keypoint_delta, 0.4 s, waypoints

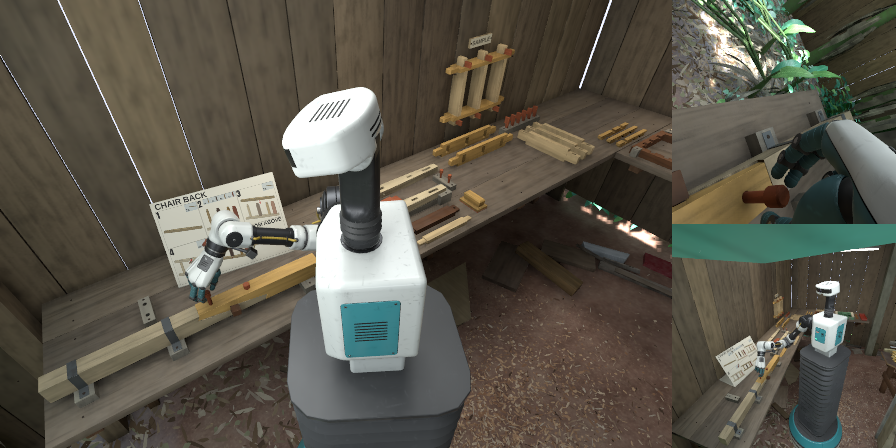R -430 878 735, -27 96 11, -45 -2 -89, 29, tips 15 25 124, 24 68 125, 6 69 125, -10 41 60, -22 40 54. Base. Camera 1019, -4 65 76, 100 6 0

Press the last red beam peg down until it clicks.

R500490500498500495502500503t500499500i500500501m500499500r500500504l500500503 B500500500
